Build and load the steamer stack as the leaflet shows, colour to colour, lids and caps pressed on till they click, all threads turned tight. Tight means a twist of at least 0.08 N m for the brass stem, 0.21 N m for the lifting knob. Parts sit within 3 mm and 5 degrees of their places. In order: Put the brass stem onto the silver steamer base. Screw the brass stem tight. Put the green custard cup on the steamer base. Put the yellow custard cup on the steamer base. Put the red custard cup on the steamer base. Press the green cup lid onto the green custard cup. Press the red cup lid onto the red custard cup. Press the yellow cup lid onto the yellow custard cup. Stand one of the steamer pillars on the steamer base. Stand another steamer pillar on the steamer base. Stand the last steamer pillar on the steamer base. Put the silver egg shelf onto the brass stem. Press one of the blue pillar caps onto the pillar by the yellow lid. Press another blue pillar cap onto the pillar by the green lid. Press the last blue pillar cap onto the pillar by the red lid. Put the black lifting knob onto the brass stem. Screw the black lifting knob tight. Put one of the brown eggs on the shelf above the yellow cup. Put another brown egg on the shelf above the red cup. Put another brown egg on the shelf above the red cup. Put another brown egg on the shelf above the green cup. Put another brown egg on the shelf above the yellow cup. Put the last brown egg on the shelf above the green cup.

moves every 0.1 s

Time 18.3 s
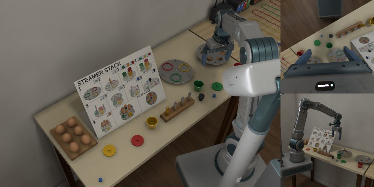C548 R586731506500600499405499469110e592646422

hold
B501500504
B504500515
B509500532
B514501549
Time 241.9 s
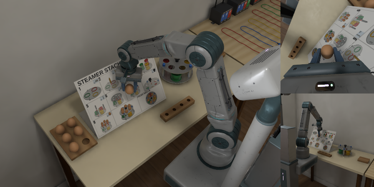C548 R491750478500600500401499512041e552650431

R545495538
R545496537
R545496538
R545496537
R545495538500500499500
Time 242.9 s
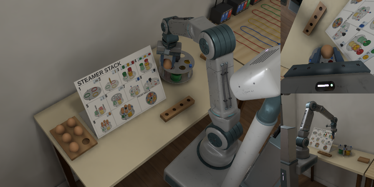C548 R535745517500600500401500512041e564649441

R541495542
R539496543
R536496546
R531496549
R525496552
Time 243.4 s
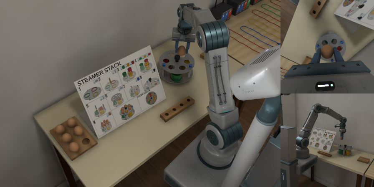C548 R552743540500600500401500512041e563655456

R517500554
R511506554500500499500
R505521548
R503535539
R502545525
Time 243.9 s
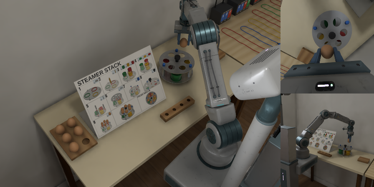C548 R557753564500600499401500512041e561670477

R502545514
R500537506
R500525502
R500513500
hold
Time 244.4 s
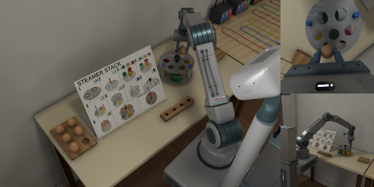C548 R557767566500600500401500512041e560677484

hold
hold
R500504500
R501508500
R501510500
R501508500
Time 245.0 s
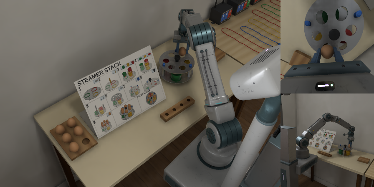C548 R557769566500600500401500512041e560677485

R500508500
R500507500
R500505500
hold
hold
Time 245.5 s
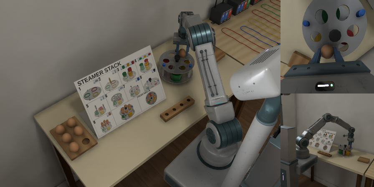C548 R557772566500600500401500512041e560678485

hold
R500501500500500500507
hold
hold
hold
R500497500
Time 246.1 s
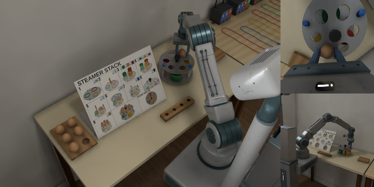C548 R557772566500600500401500512048e560678485

R500492500
R500486500
R500482500
R499475498
R497466495501501500500
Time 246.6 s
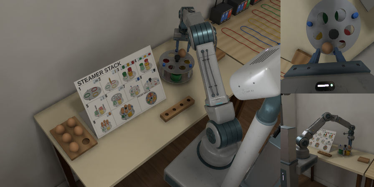C548 R557764566500600500401500512048e560676483

R493459485501502500500
R487459472501503500500
R481466460501503500506
R477475453502502500500
R475484449501502500500
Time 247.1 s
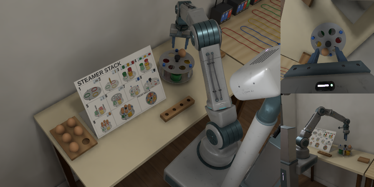C548 R549747549500600503401500516054e560662466

R474491447501502500500
R473495447501502500500
R473498446501502500500
R474499446500502500500
R474499446500502500500
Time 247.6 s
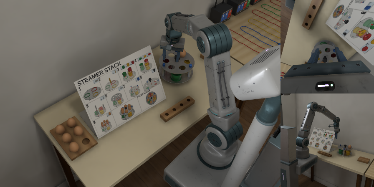C548 R536745521501600505402500520054e562651445

R474499447501502500500
R473499446501502500500
R473499446500502500500
R473499446500502500500
R473499447501502500500
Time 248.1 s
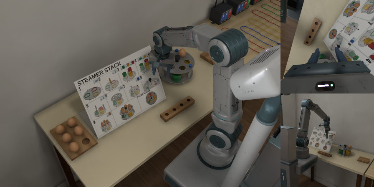C548 R523744494501600507403500523054e569646429

R473499447501502500500
R473499447501502500500
R471499447500502500500
R467499450500502500500
R462499453500502500500
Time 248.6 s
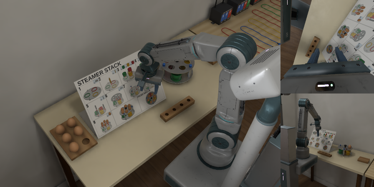C548 R509744468502600509404500526054e574644422

R458500458501502500500
R454499462501502500500
R450499468501503500500
R446499474501503500500
R443500480501502500500
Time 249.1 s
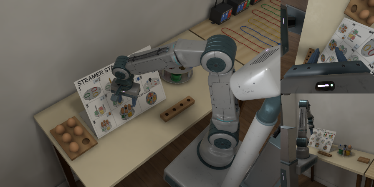C548 R485743451503599511405500531054e561647422

R442500486501502500500
R441500491501502500500
R440500495501502500500e450522501
R440503497501502500500
R441508497502502500500
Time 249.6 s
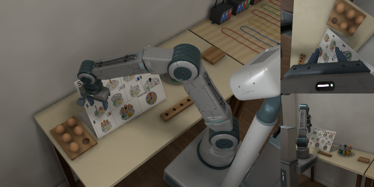C548 R455744447505599512406500534054e537656423

R444516498502502500500
R448525498502502500500
R455536499501502500500
R463545499501502500500
R474550500501502500500
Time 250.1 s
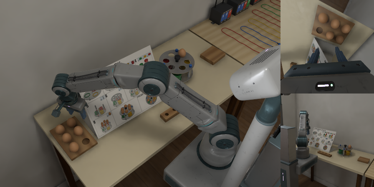C548 R432760446507599514407501538054e513675424

R483550500502502500500
R492544500
R496533500501501501500
R499520501
R500509501
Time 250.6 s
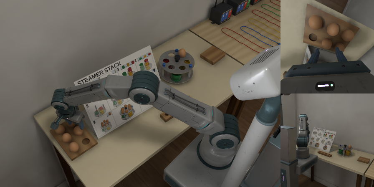C548 R429778446507598516408500540054e505686423

hold
hold
hold
R500508499
R500517498
R500524498
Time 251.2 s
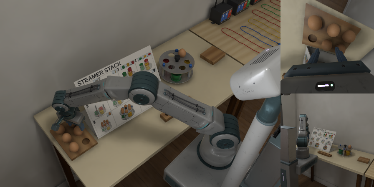C548 R429781445507599516408500540054e504687423

R501524500
R501520501
R500515500
R500508500
R500503500
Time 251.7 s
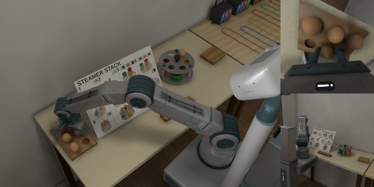C548 R429790445507599516408500540054e502691423

hold
R500499500500501500497
hold
R500500500500500500500
R500500500500499500497
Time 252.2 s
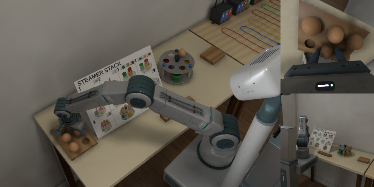C548 R429790445507599516409500540051e502691423

hold
R500500500500500500497
hold
R500500500500500500497
hold
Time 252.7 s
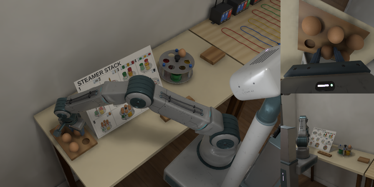C548 R429790445507598516408500540042e502691423

R500499500500500500497
hold
R500500500500500500497
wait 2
R501494500
R501486500
R501474501
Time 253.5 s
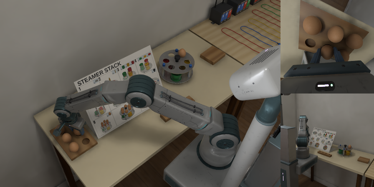C548 R429788445507598516408500540041e502690423

R501464501
R503453502
R505445503
R509441505
R512441507500501500500
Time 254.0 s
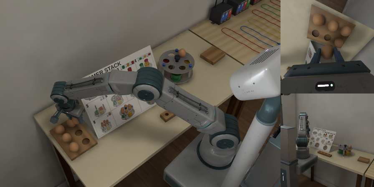C548 R431764446507599516408500540041e509680423

R517442510
R523445513
R531452518
R538460522
R544471526
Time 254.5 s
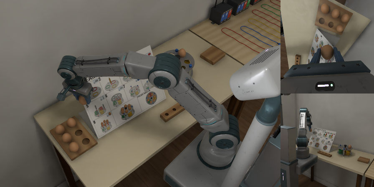C548 R443739454506599516409499540041e524665425

R549481528
R551492530
R552498531
R553502531
R553503530
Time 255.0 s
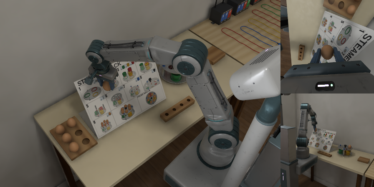C548 R468735469506598516408499540041e543654427

R553503530
R552503531500500499500
R552503531
R553503530
R553503531
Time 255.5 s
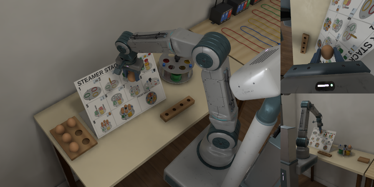C548 R494736484507598516408500540041e558648428

R552503532
R550504535
R548504537
R545503541
R542503544
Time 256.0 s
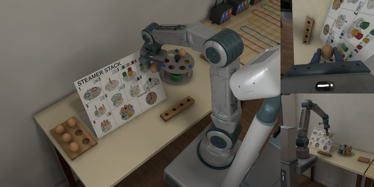C548 R519738502507598516408500540041e566646430

R537503548
R533503550
R528503553
R524503555
R519504557
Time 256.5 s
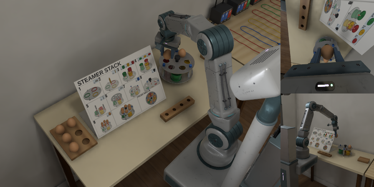C548 R534740528507599516408500540041e561650443

R516506558
R513510558500500499500
R512516556
R511526551
R510535544
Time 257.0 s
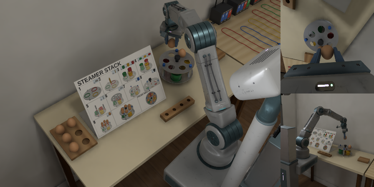C548 R541747556507599515408501540041e554663465

R507543533
R504545521
R501538510
R501526504
R500513501
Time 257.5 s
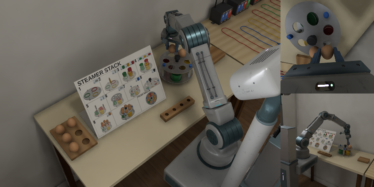C548 R543766567507599515409500540041e552674478

R500505500
hold
hold
hold
R500505499
R500510498
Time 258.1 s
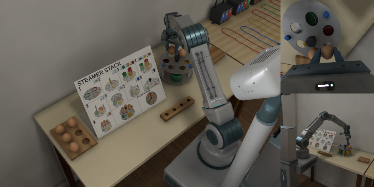C548 R543768567507599516409500540041e552674478

R500513498
R500511500
R500507500
hold
hold
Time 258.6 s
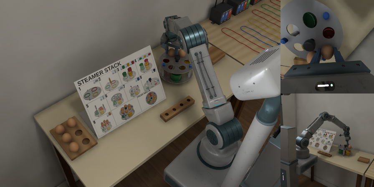C548 R543772566507598516409500540041e551676479

R501501500500500500507
hold
hold
hold
R500497500
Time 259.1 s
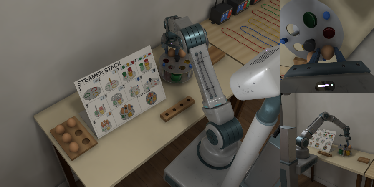C548 R543772566507598516409500540048e551676479

R500492500
R500486500
R500482499
R499476496500501500500
R498469489
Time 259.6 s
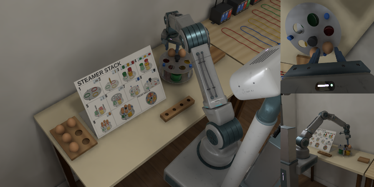C548 R543764565507598516409500541048e552673477

R496463477500502500500
R495463464500503500500
R493465455500503500506
R493468451500503500500
R491471449500503500500
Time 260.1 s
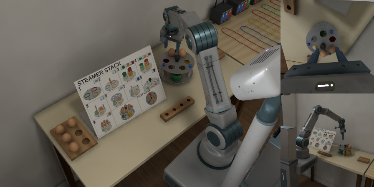C548 R540746546508598516411500545054e555659459

R490474448499503500500
R487477447499503500500
R484480448499503500500
R479483448500503500500
R475487448499504500500
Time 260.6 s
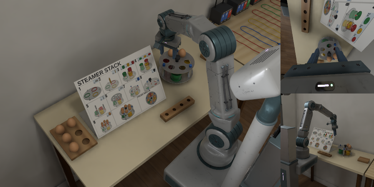C548 R532736519509598516413500549054e563649438

R471491449499504500500
R468495452499503500500
R464499454500503500500
R461502456500503500500
R458506458500503500500
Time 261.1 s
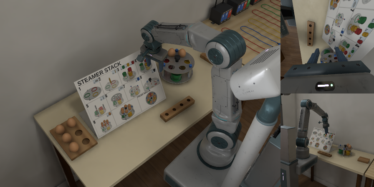C548 R515734496510598515416500554054e567646428

R456509460499503501500
R456511462
R456511463500502500500
R455511463500503500500
R454512463
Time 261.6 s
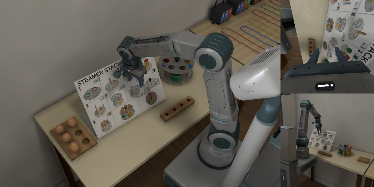C548 R494740476511598514419500559054e558648426

R455512463499503501500
R456512463500503501500
R456511463500503500500
R455511463500502500500
R455512463500502501500
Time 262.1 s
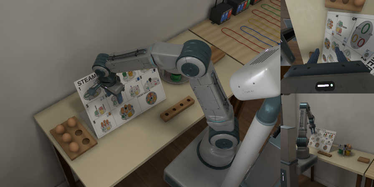C548 R471745458511598514422500562054e544653424

R456512463500503501500
R455513465
R453514468500503500500
R451517473500503500500
R449519479500504501500
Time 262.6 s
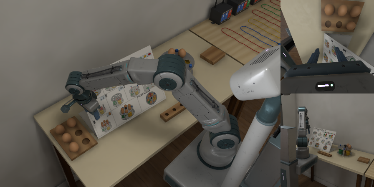C548 R448753441512598513425500566054e525664420

R449523491500503501500
R450526504500503501500
R455528519500503500500
R461528532500503500500
R468529537500503500500
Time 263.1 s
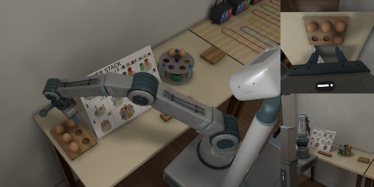C548 R425766447513598512429500570054e504687423

R474530536500503501500
R482529527500502501500
R489524516500501501500
R495516506
R498508502
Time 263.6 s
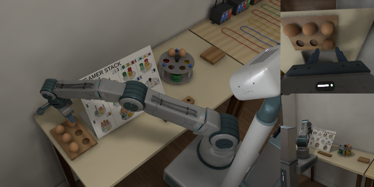C548 R418778457513599512431500572054e496705430

R500502501
hold
hold
R500508500500501500500
R500517501
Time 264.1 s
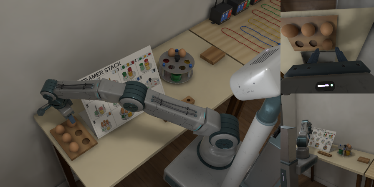C548 R418780457512599512432500573054e496706430

R500524501
R500524501
R500520500
R500515500
R499508500
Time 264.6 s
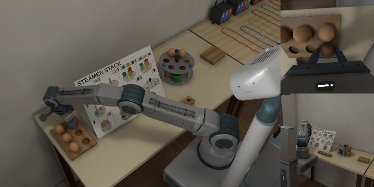C548 R418790457513599512432500573054e494710431

hold
hold
R501499500500500500497
hold
R500500500500500500497
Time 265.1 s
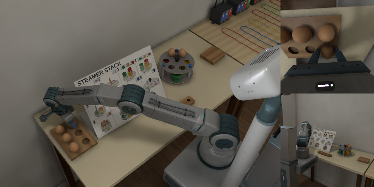C548 R418790457513599512432500573048e494710431

R500500500
R500500500500500500497
hold
R500500500500500500497
hold
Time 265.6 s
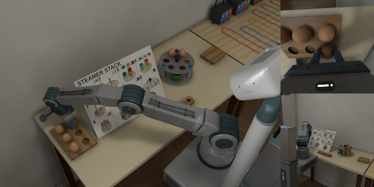C548 R418790457513599512432500573042e494711431

R500500500500500500497
hold
R500500500500500500497
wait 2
R500494500
R501487499
R503476496
R506468490500501500500
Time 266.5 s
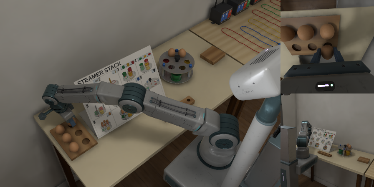C548 R419784456513599512432500573042e495708430

R511461480500502500500e513465490
R516458470500503500500e518457485
R522458465
R527460466500502500500
R534463474500503500500
